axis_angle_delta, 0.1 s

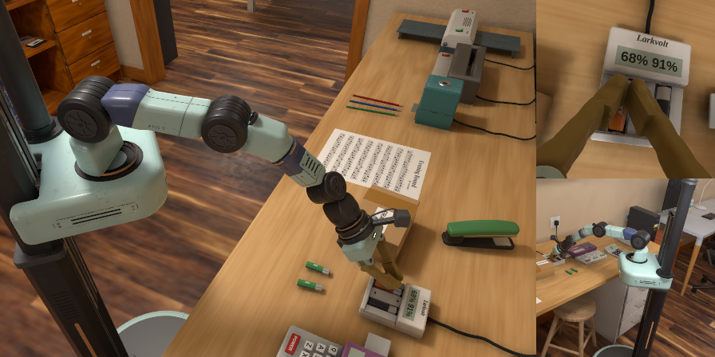R 506 -290 52, 45 -50 -74, -74 -67 0, 0. Camera 129 -643 703, 26 71 -66, 94 -34 0

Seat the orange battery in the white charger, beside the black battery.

position: -1.8 1.7 4.0; rotation: 0.45 0.85 0.27 3.7; gripper: 4.0
